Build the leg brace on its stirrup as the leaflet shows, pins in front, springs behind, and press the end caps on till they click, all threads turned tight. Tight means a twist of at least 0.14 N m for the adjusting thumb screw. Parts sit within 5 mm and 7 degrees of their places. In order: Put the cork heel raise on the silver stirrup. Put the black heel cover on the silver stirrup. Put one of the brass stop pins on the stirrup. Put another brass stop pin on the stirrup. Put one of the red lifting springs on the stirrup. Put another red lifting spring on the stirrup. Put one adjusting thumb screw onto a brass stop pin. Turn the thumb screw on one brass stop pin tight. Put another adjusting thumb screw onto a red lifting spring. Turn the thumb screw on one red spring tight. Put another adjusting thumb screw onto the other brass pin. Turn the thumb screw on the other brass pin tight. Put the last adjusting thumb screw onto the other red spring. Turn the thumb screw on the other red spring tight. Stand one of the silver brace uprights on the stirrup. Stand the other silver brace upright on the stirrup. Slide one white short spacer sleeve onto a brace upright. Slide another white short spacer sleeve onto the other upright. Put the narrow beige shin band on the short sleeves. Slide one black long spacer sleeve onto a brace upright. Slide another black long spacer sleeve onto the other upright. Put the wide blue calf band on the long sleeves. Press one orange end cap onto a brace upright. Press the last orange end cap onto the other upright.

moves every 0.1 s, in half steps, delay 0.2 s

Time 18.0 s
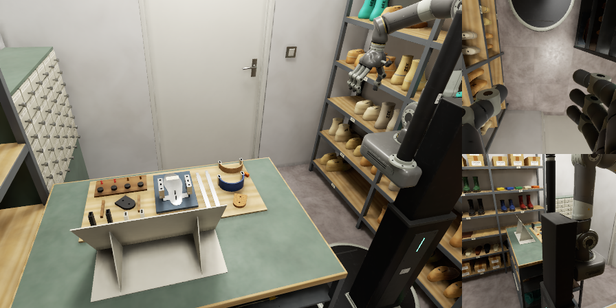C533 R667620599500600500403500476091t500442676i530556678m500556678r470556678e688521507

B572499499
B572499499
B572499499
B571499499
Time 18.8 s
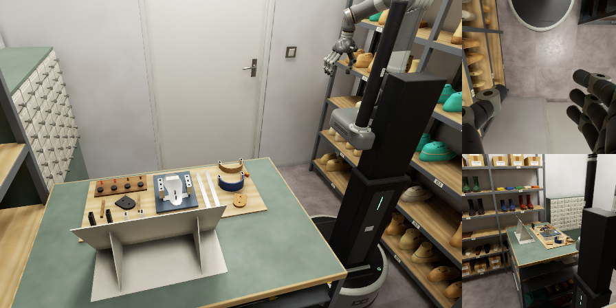C533 R653620660500600500403500477091t500442676i530556678m500556678r470556678e673521568

B558500500
B554500500
B549500498
B544500498
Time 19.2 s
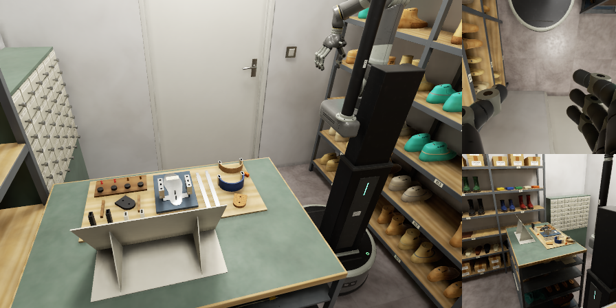C533 R648620686500600500403500477091t500442676i530556678m500556678r470556678e667521593

B539500499
B534500499
B528500499
B522500499
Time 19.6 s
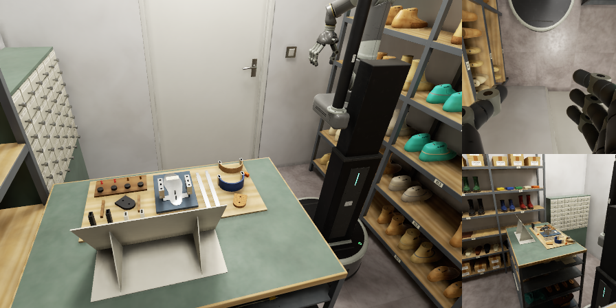C533 R644620703500600500402500478091t500442676i530556678m500556678r470556678e663521611

B516500499
B509500499
B504500500
B503500502
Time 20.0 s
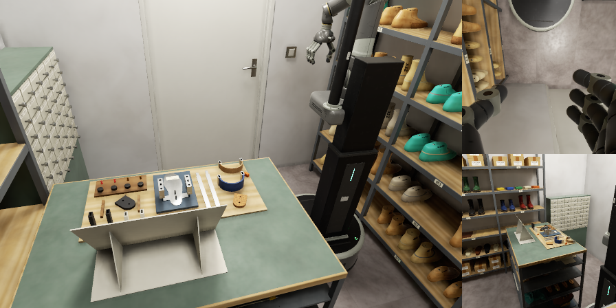C533 R642620711500600500402500478091t500442676i530556678m500556678r470556678e661521618

B506500507
B511500514
B516500522
R499500501 B520500528
